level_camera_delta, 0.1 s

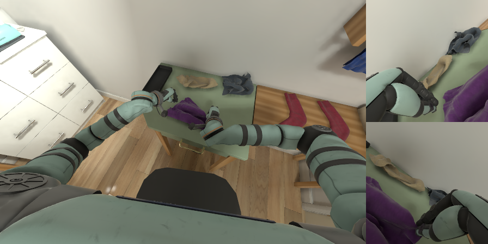R 117 512 307, -4 93 37, 41 -32 86, 0, tips 12 34 105, 17 42 105, 3 42 105. L -48 490 382, 32 93 19, -45 33 -83, 0, tips 10 -38 104, 18 -41 105, 3 -43 106. Base. Camera 1333, -2 88 47, 100 2 0

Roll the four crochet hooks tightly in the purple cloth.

R497498494504497498501t503522490i499486494m501495497 L496498492503502498500t503498499i500501500m501502499
